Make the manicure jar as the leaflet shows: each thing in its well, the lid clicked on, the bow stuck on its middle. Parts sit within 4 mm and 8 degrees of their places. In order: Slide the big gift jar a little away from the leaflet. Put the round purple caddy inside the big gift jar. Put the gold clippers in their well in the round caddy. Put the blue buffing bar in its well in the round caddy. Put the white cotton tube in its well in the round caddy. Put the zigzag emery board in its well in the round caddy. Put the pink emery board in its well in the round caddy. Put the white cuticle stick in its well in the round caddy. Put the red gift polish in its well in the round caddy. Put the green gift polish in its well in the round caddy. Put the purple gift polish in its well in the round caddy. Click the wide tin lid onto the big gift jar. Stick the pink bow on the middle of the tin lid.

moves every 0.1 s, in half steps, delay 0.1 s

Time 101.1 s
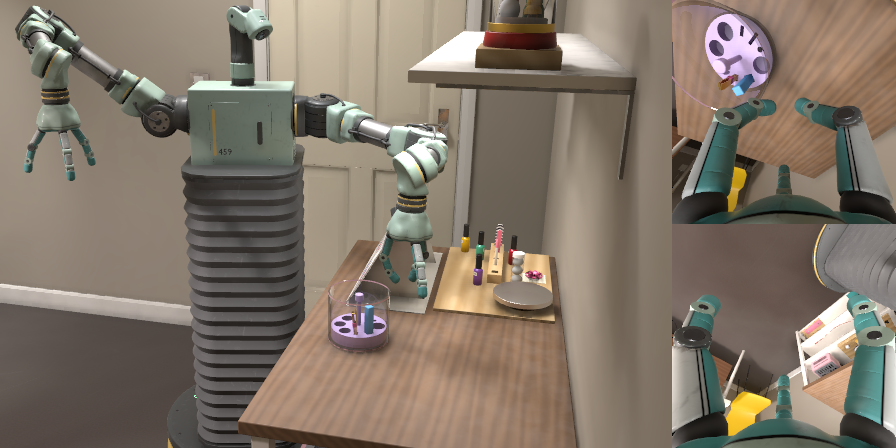C519 R341602658500600500600500501142t500418647i571541647m429541647e311528720 L541646601495600498579505561080t500523647i516490647m411449635e555591674

L586496530498584497500
L582496531498584497500
L578496529498584497500
L573496530498584497500
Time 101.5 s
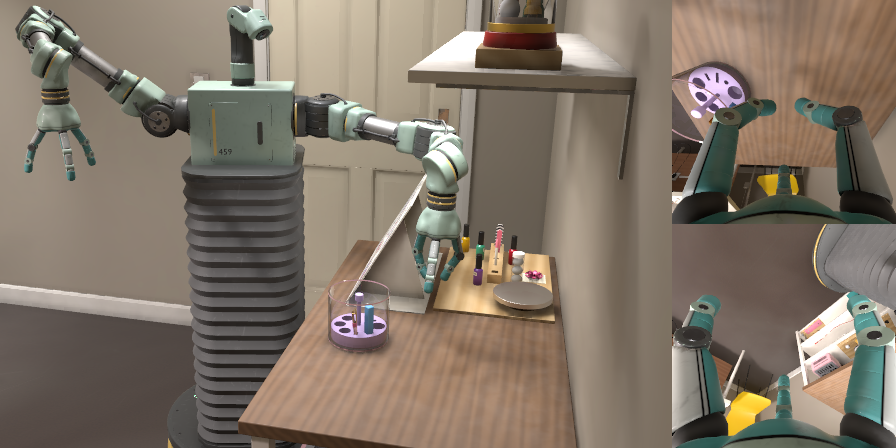C519 R341602658500600500600500501142t500418647i571541647m429541647e311528720 L555646606496600498599505516080t500523647i516490647m411449635e559588678

L573498532498584497500
L568498533498584497500
L566496537498584497500
L563498540498586497500
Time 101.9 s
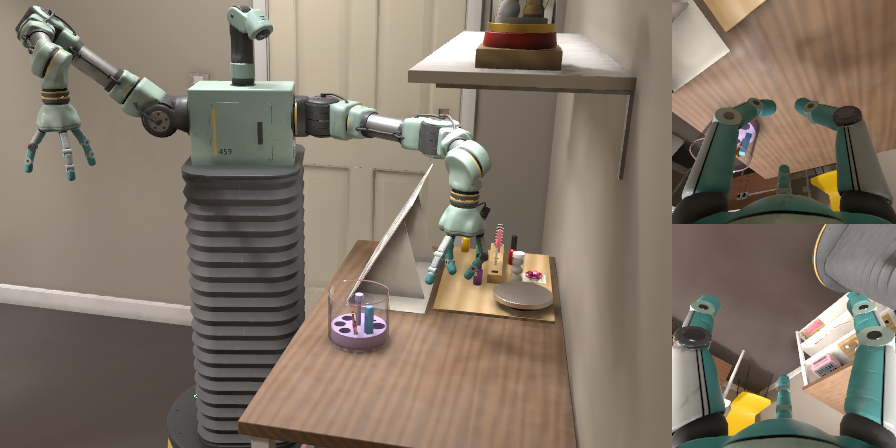C519 R341602658500600500600500501142t500418647i571541647m429541647e311528720 L568646611496600499595503468080t500523647i516490647m411449635e563587683

L562496541496586498500
L560496542496586498500
L557496545498584497500
L555498549498584497500
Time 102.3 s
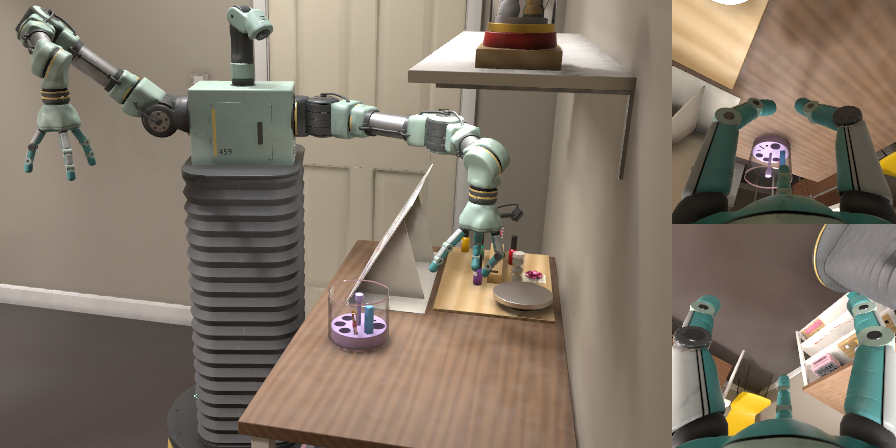C519 R341602658500600500600500501142t500418647i571541647m429541647e311528720 L578646618497600499567501426080t500523647i516490647m411449635e567585689

L551498549499584498500
L550496552499584498500
L549496553499584498500
L547496557499584498500
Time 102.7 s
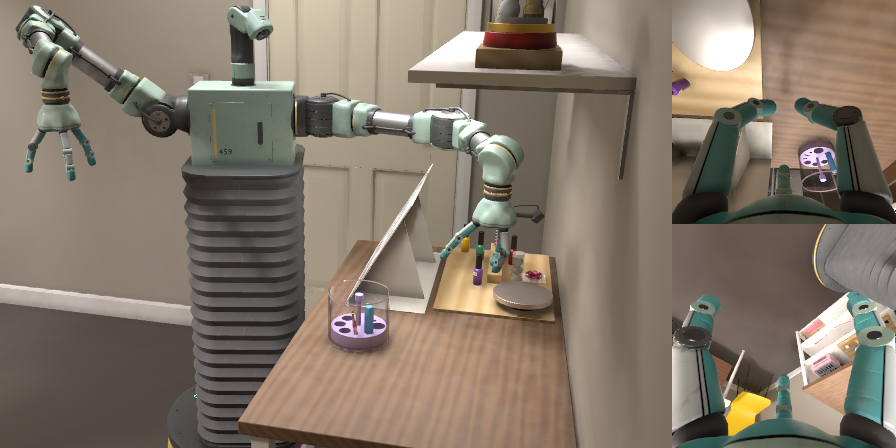C519 R341602658500600500600500501142t500418647i571541647m429541647e311528720 L587646626498600499525500403080t500523647i516490647m411449635e571584696

L544496560499586498500
L542496561499586498500
L540498565499584498500
L538498566499584498500
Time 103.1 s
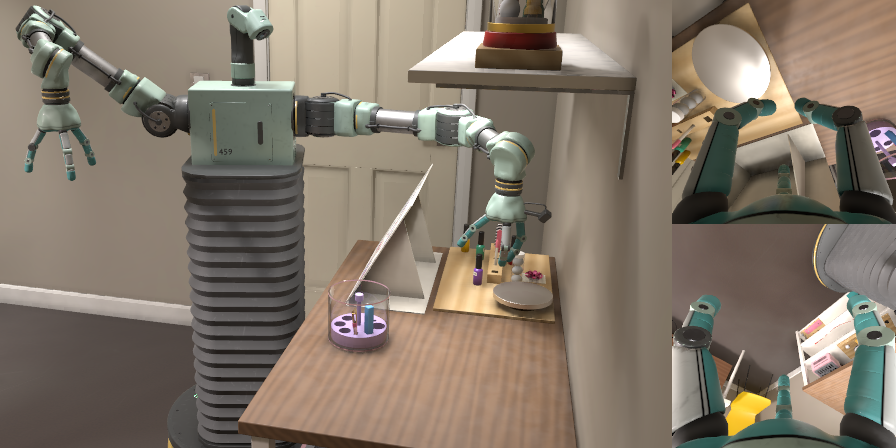C519 R341602658500600500600500501142t500418647i571541647m429541647e311528720 L595646635498600499475499403080t500523647i516490647m411449635e575583704

L536496570499584498500
L535496572499586498500
L534496577500584497500
L534496580499584498500
